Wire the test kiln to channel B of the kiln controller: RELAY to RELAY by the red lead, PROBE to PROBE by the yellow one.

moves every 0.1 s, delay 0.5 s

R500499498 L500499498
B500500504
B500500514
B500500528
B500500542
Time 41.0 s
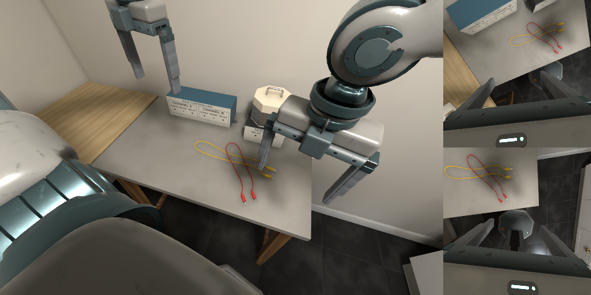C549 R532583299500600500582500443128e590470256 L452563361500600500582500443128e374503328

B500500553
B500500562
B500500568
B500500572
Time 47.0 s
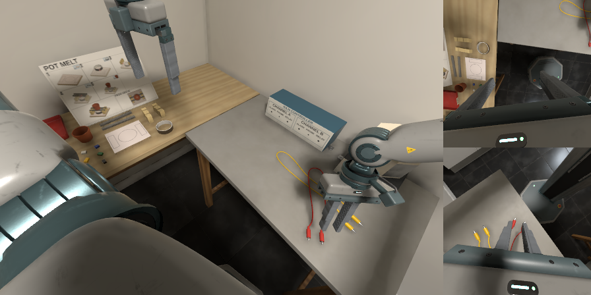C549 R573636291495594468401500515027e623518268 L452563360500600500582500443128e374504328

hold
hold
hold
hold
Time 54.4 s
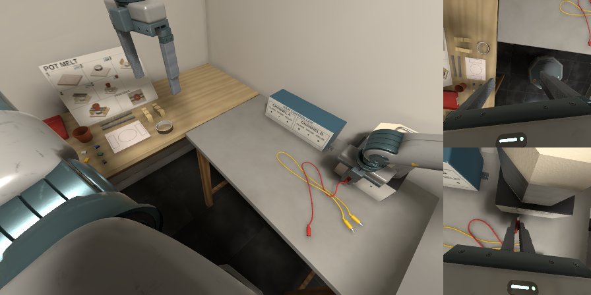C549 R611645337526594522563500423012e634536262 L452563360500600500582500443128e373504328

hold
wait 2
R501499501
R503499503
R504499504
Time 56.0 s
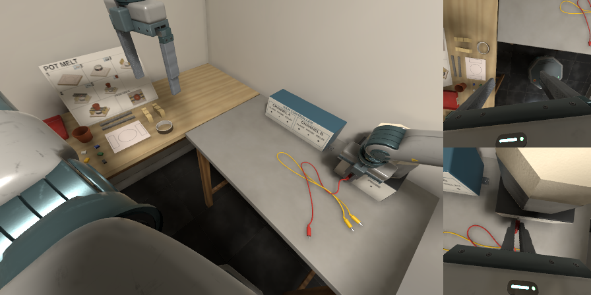C549 R614645340526594522563501423012e633537263 L452563360500600500582500443128e374504328

hold
hold
R506499502
R503499499
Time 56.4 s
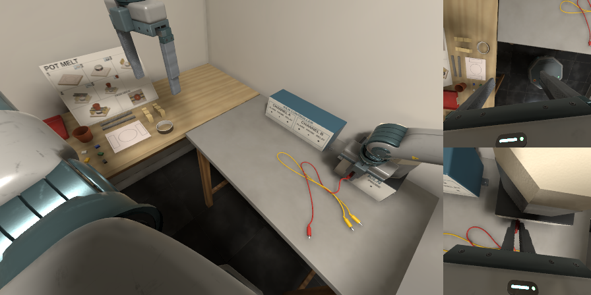C549 R615645341525594521563500423012e634537263 L452563361500600500582500443128e374504329

R499499497
R499499496
hold
hold
hold
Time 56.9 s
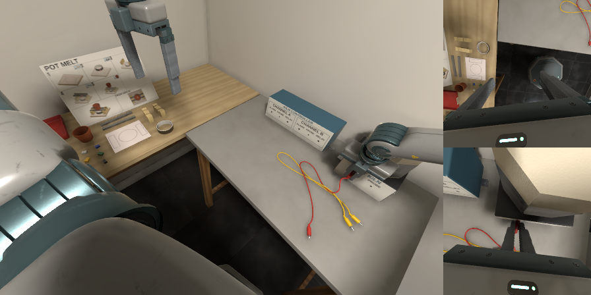C549 R615645341525594521563500423012e634537263 L452563361500600500582500443128e374504329

R500499498500500500516
R501499498
hold
R500497499
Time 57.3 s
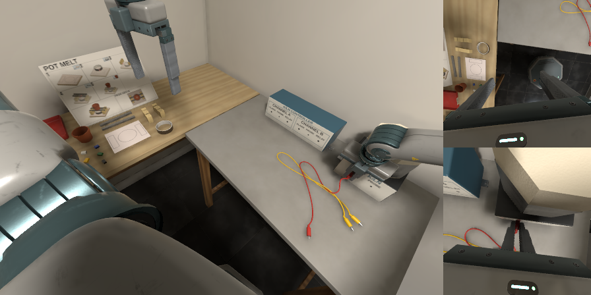C550 R615645341526594522563501423012e633537262 L452563360500600500582500443128e373504328

R495489495
R489479490500501500500e497483499
R486475486500508499500
R485476484500514499500
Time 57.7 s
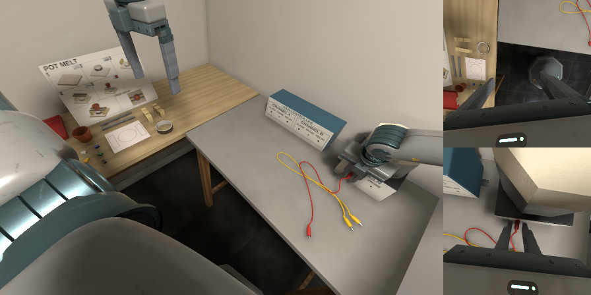C549 R615645341526594522564501423028e634537262 L452563360500600500582500443128e373504328

R485481483500520500500
R486485484500523500500
R487489483500525501500
R487492483499525500500
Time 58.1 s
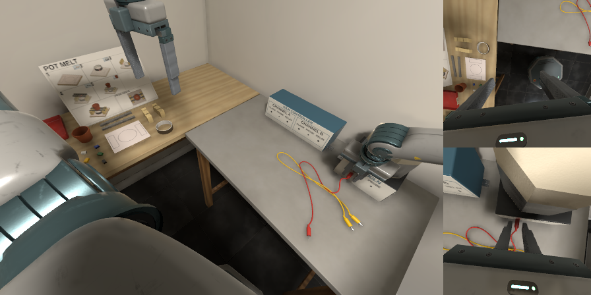C549 R613641339526594522563501422028e633533262 L452563360500600500582500443128e373504328

R486493483500525500500
R485494483500525500500
R485495483500525500500
R486496483500525500500e490499512
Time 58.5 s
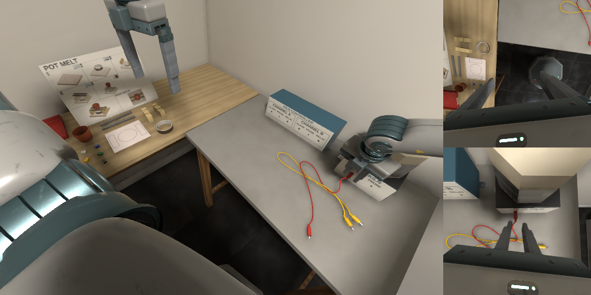C549 R608635334531594516544501410028e631529264 L452562360500600500582500443128e374503328

R486498483499525500500e490497511
R486498483500525500500
R486499483500525500500
R486499484500525500500
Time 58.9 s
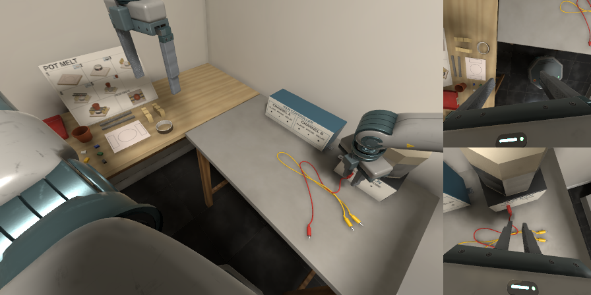C549 R603632329534594506517501401028e628528267 L452562360500600500582500443128e374503328

R486500484500525500500
R485500484500525501500
R486500484500525500500
R486500484500525500500
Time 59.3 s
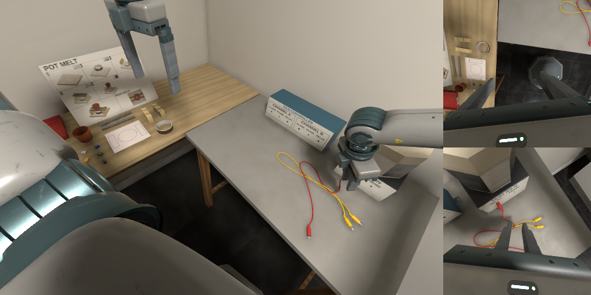C549 R599632324534594496488500401028e625527271 L452563360500600500582500443128e374504328

R486501484500525500500
R485501484500525500500
R485501484500524500500
R485502485500524501500e498503503
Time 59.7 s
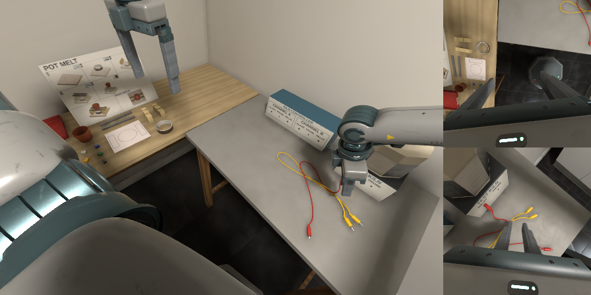C549 R594632319532594487461501408028e623528273 L452562360500600500582500443128e374503328

R484502485500525501500
R484502485500525501500
R484502485500525500500
R484502485500525500500
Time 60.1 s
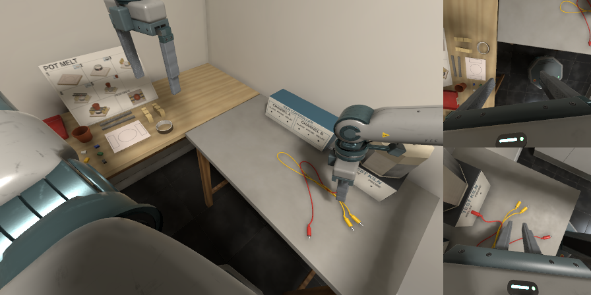C549 R589633314527594479436501423028e623530274 L452562360500600500582500443128e374503328

R484502485500525500500
R484502485500525500500
R484503485500525500500
R483504485500525500500
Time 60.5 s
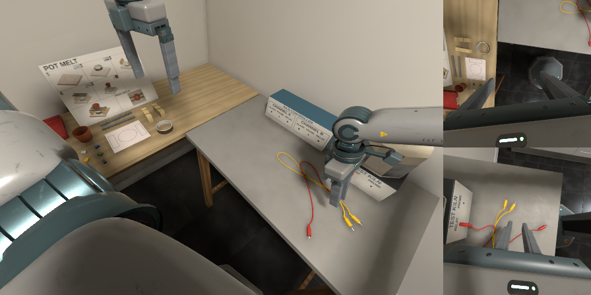C549 R584634310519594472417500444028e623530274 L452563360500600500582500443128e374504328

R483505485500525501500
R482505484500525501500e505503495
R483506485500524501500
R483507485500524500500
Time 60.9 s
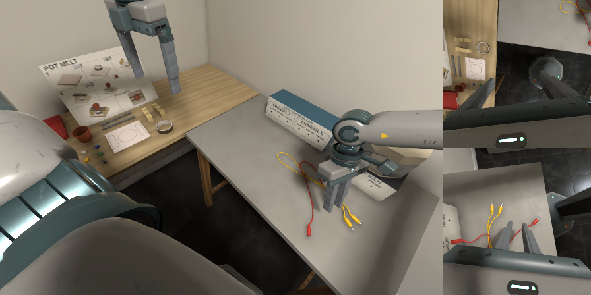C549 R579635305511594468405500469028e624532273 L452563360500600500582500443128e374504328

R484508486500522500500
R486509488500519500500
R488510489500514500500
R490510491500510500500
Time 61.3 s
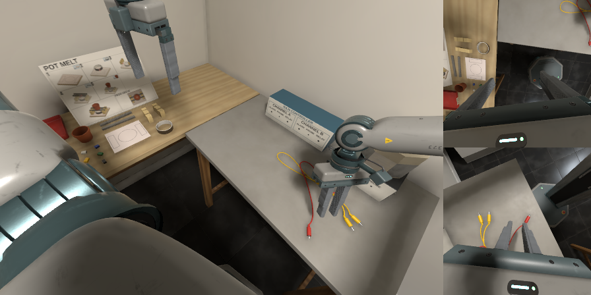C549 R573636301501594466400500497028e626532271 L452563360500600500582500443128e374504328

R493507493
hold
hold
hold
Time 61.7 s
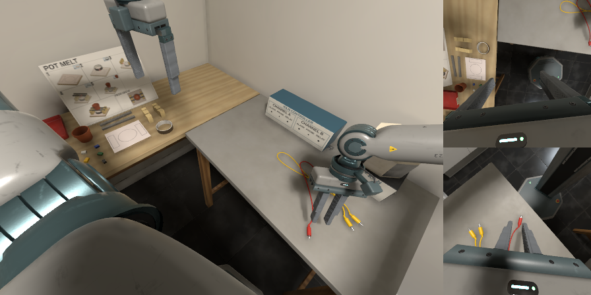C549 R568639297493594467402500522028e628534269 L452562360500600500582500443128e374504328

hold
R500509499
R500519499
R500528499
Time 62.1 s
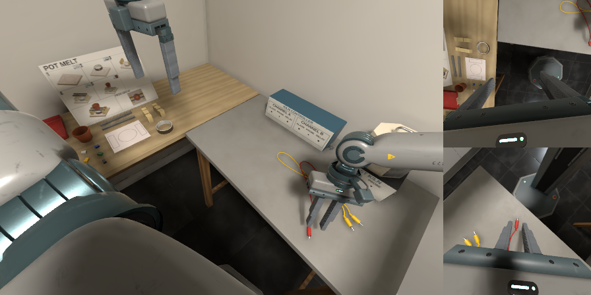C549 R566642295491594467404500528028e628535269 L452562360500600500582500443128e374503328

R500531499
R500526499
R500519498
R500510499
R500505498
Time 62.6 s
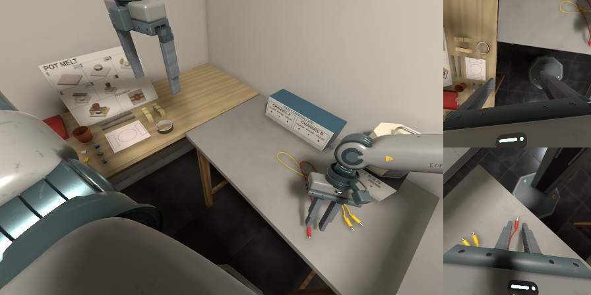C549 R566645295491594467404500528028e628539270 L452562360500600500582500443128e374504328

hold
R501500499500500500473
hold
hold
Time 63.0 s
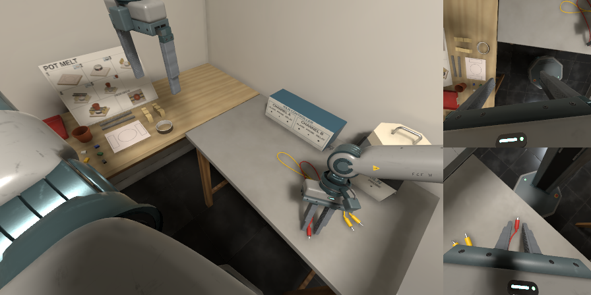C549 R566653295491594467404500528028e627544272 L452562360500600500582500443128e374503328

hold
hold
hold
hold
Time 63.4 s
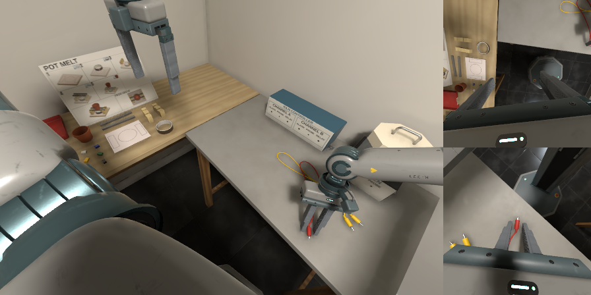C549 R566654295491594467404500528013e627544272 L452562360500600500582500443128e374504328

R501492501500497500500
R502483504500494500500
R502475509500488500500e493483506
R503471512500482500500e489480509
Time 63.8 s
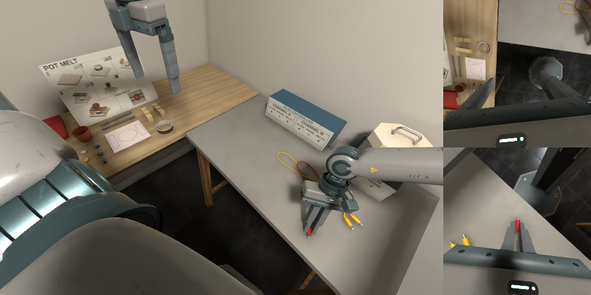C549 R566654295490594467404500528012e627545272 L452562360500600500582500443128e374503328

R505472517500478500500e486482512
R506474520500476500500e485486513
R507478523500475500500e484489514
R507481525500475500500e483492515
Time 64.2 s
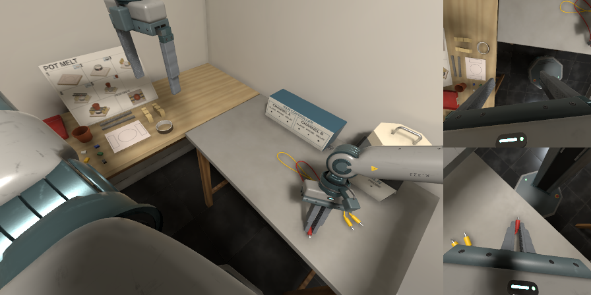C549 R566651296492594467403500524012e626542272 L452562360500600500582500443128e374503328

R507485525500475500500e482492515
R507487526500475500500e483494514
R507490527501475500500
R507491527501475500500
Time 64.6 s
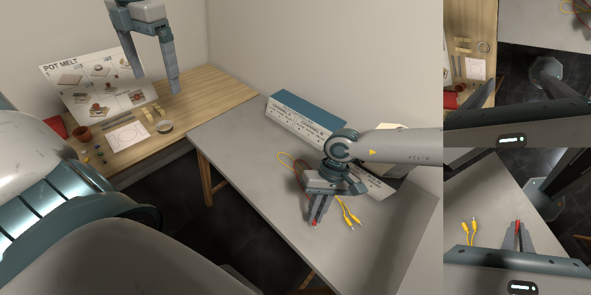C549 R568643302500594466400500500012e622536276 L452563360500600500582500443128e374504328

R507493527501476500500
R507495527500476500500
R506496528500475500500
R506497527500475499500
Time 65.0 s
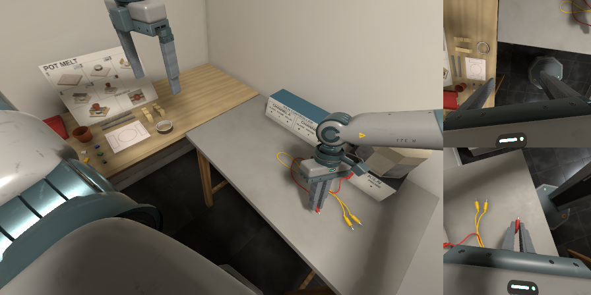C549 R570638311509594467404500471012e616534281 L452563360500600500582500443128e374503328

R506498528501475499500
R506499527501475500500
R506499527501475500500
R507500527501475500500
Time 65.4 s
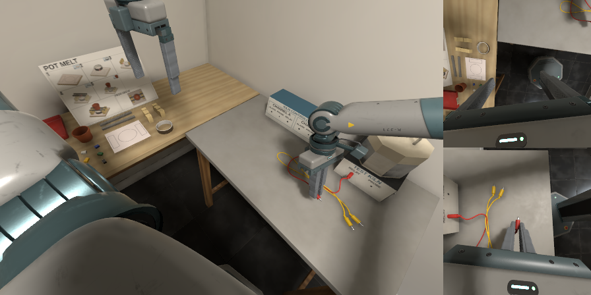C549 R572636320518594471416499446012e611534285 L452563360500600500582500443128e374503328

R506500527500475500500
R506500528500476500500
R506500528500476500500
R506501528501475500500
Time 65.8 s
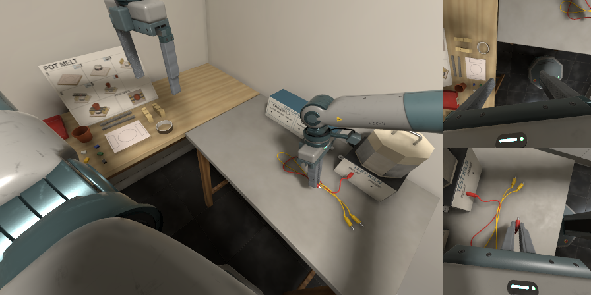C550 R574635330526594477434500424012e607535288 L452563360500600500582500443128e374503328

R507501528501475500500
R507501528501475500500e493503505
R507501528501475500500e493502505
R507501528501475500500
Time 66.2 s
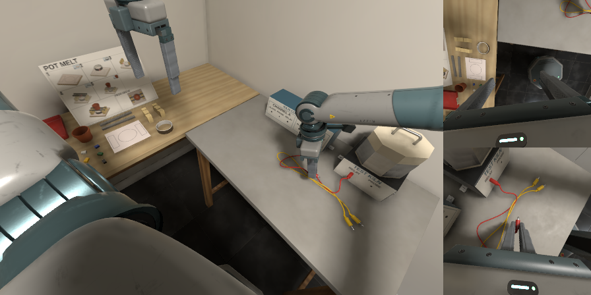C550 R576636339531594485458499409012e604536290 L452563360500600500582500443128e374503328

R507502529501475500500
R508503529501475500500
R509504529500475500500
R509505529500475500500
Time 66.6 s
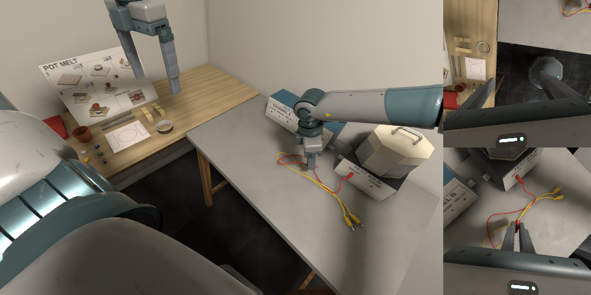C550 R578637349534594494485499401012e602537291 L452563360500600500582500443128e374503328

R511506528501475500500
R513508527501475500500
R517511525501476500500
R520513522501476500500
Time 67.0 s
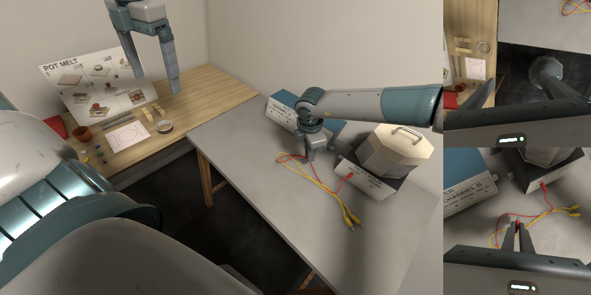C550 R580638359534594505514500401012e602538292 L452563360500600500582500443128e374503328

R520512519501479500500
R519509516501482500500
R516505513
R514502510
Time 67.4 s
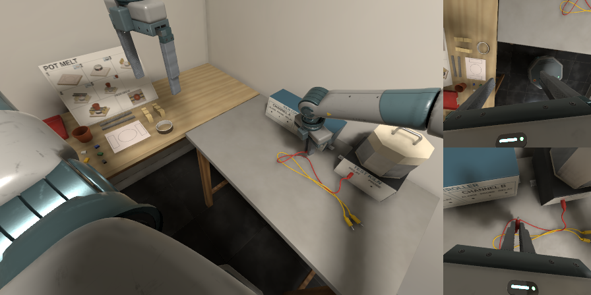C550 R584640368531594514541500409012e603542292 L452563360500600500582500443128e374503328

R511500508
R509499506
R506499504
R505499502
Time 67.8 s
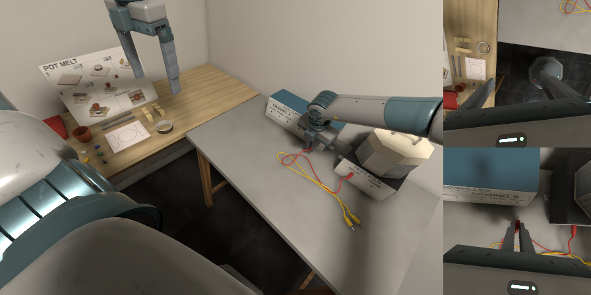C550 R590644375527594521561500421012e606546290 L452563360500600500582500443128e374503328

R503499501500499500500
hold
hold
hold
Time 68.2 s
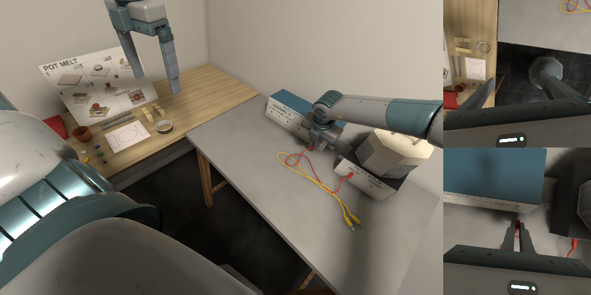C550 R594645378526594522563500422012e606548290 L452563360500600500582500443128e374504328

hold
R501499500
R501498502
R502498503
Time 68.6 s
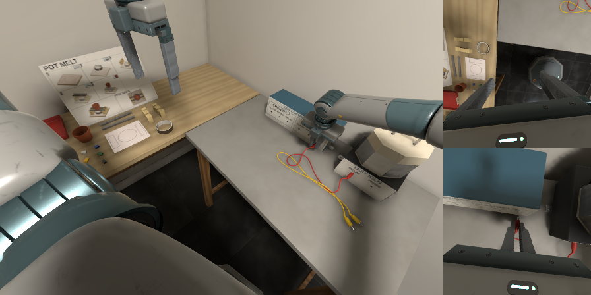C550 R595645379526594522564500423012e605548290 L452563360500600500582500443128e374504328

R503498504
R505499504
R506499504
R507499503
R506499503
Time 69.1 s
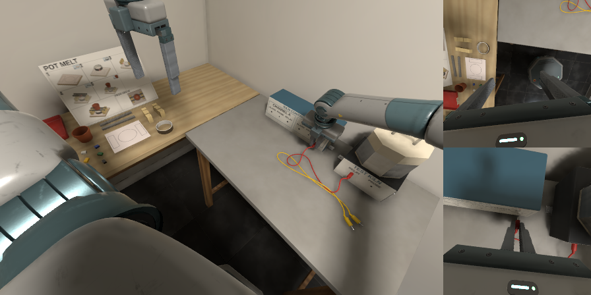C550 R595645380526594522564500423012e605549291 L452563360500600500582500443128e374503328

R507499504
R508499505
R509499505
R510499506
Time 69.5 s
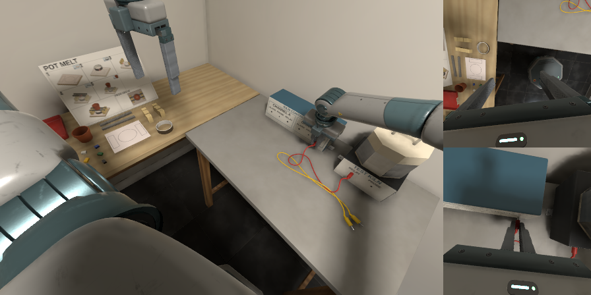C550 R597645381526594521564500423012e604550291 L452563360500600500582500443128e374503328

R509499505
hold
hold
R502499500
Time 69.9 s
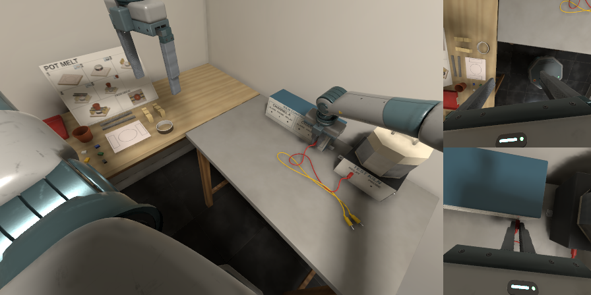C549 R598645383525595520563500423012e604551292 L452563360500600500582500443128e374503329

R499499497
R498499497
R498499497501500499500
hold
hold
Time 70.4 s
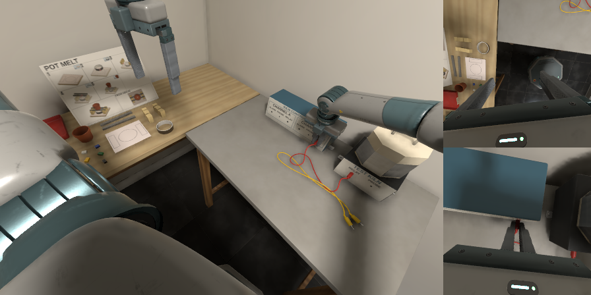C549 R599645383525595521564500423012e604551292 L452563361500600500582500443128e374503329

hold
hold
R500498498500500501516
R501498499
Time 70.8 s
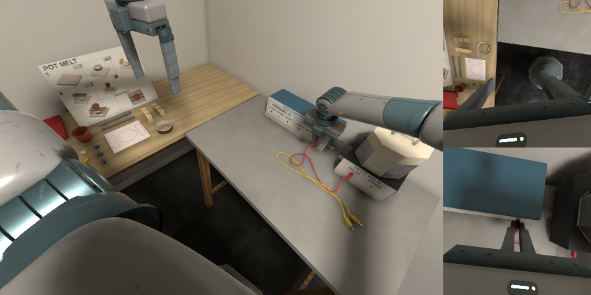C550 R598645382527594522563500423012e604550291 L452563360500600500582500443128e374503328

R501498499
R500497498500500500500
R496489493
R493479487500501500500
R493472478500507500500
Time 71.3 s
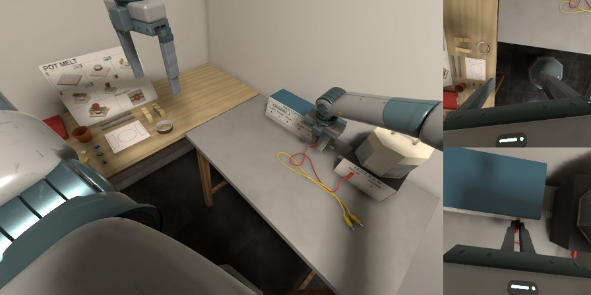C550 R598645382526594522564500423028e604550291 L452563360500600500582500443128e374504328

R495472469500514500500
R499476462500520500500e508473492
R502483459500523500500
R504488459500525500500
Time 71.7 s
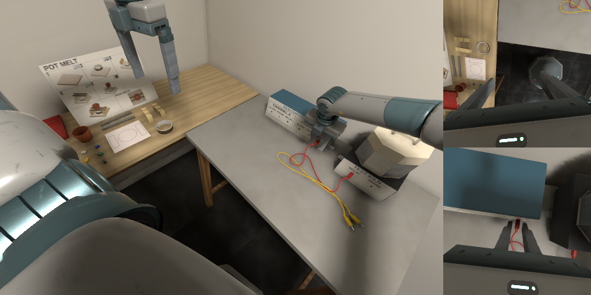C550 R597643382526594522564500423028e605548290 L452563360500600500582500443128e374503328

R506492459499525500500
R506495460499525500500
R507497460499525500500
R507498461500525500500
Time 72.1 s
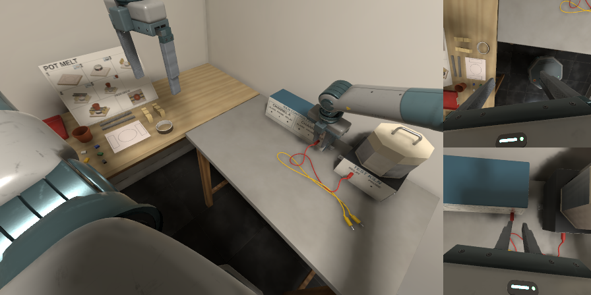C549 R596635372530594518551501414028e609538287 L452563360500600500582500443128e374504328

R507499462500525500500
R507500463500525500500
R507501464499525501500
R506501464499525501500
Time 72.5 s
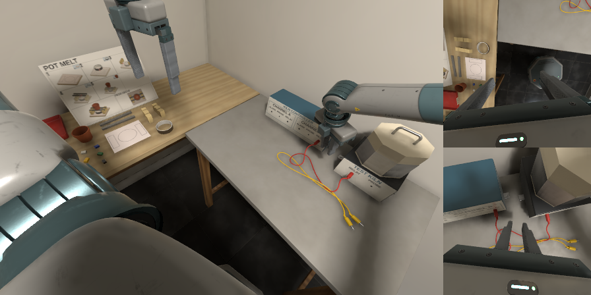C550 R598632360533594509525500403028e612534284 L452562360500600500582500443128e374503328

R507501464500525500500
R506502463500525500500
R506503463500524500500
R506503463499524500500e512499488
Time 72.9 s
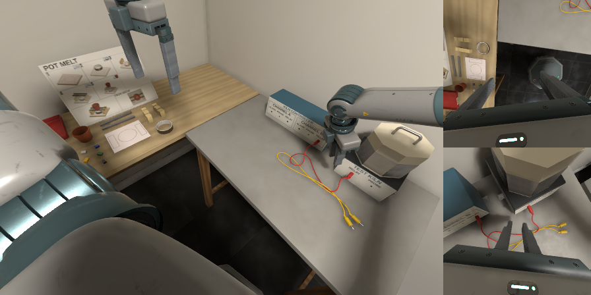C549 R600632348535594499496501400028e616532281 L452562360500600500582500443128e374503328

R506503463499525500500e512500488
R507504463500525500500e513501487
R506505462500525500500e515501484
R507506461500525500500
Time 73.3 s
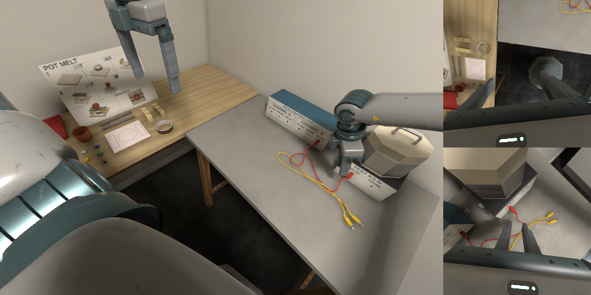C549 R602633336533594490468501405028e620532276 L452562360500600500582500443128e374503328

R506507460500525500500
R507510460500524500500
R506512462499521501500
R505514469499516501500
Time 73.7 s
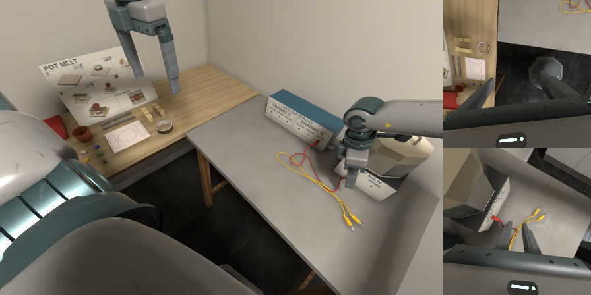C549 R604635325528594481443501418028e625532272 L452563360500600500582500443128e374504328

R504513477500511500500
R502510485500506500500
R501505492
hold
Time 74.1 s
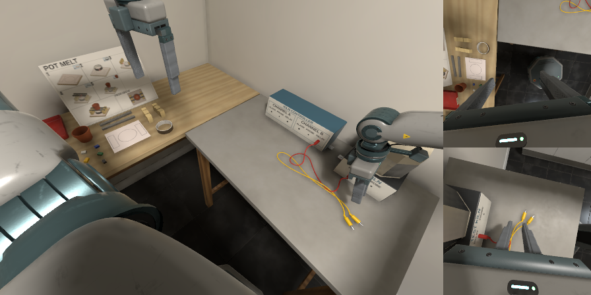C549 R606637312522594474423501436028e631533265 L452562360500600500582500443128e374504328

hold
hold
R501508498500500500490
R501518498
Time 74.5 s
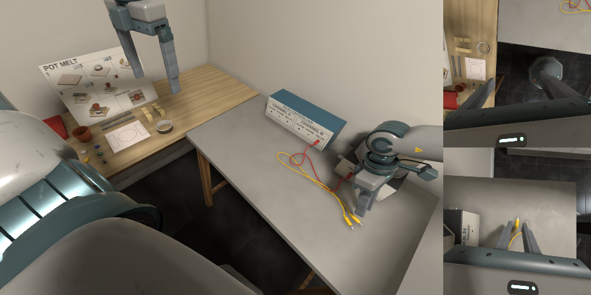C549 R607641305518594471415500447028e634535262 L452562360500600500582500443128e373504328

R501527498
R500530498500501500500
R500526498e497516507
R500519498
hold
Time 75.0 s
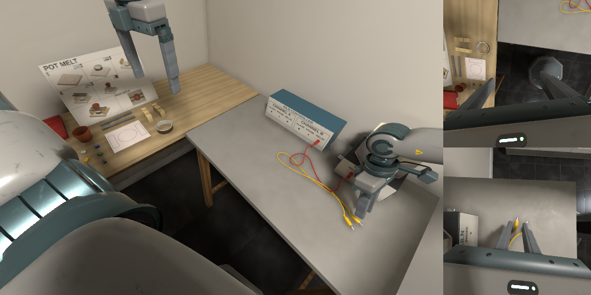C549 R607643305518594471415500447018e634537262 L452562360500600500582500443128e374504328

R500505498
hold
R500500499501500500482
hold
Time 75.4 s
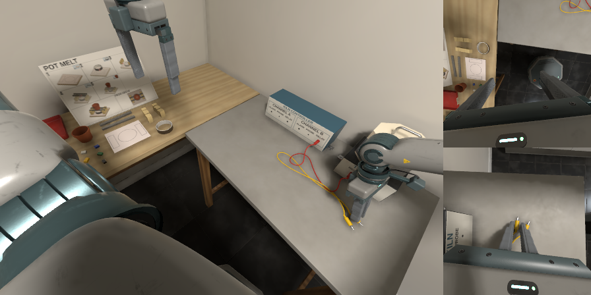C549 R607652304518594471415500448017e633542264 L452562360500600500582500443128e373504328

hold
hold
hold
hold
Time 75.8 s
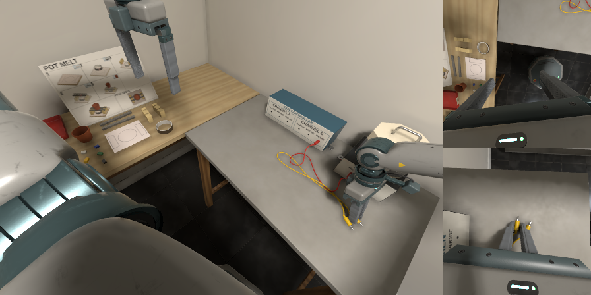C549 R608654304518594471415500448018e633543264 L452562360500600500582500443128e374504328

R499489502500497500500
R497478507500493500500
R492468516500487500500
R488464524500482500500
R484466531499478500500
R482470536500476500500
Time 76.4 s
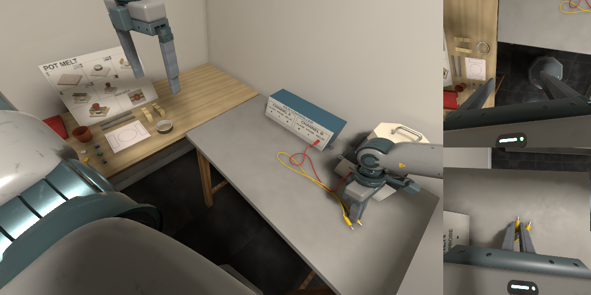C549 R607654305518594471415500448012e633542264 L452562360500600500582500443128e374504328

R481477539500475500500
R480482540500475500500
R480488540500475500500e473494526
R479491540501475500500
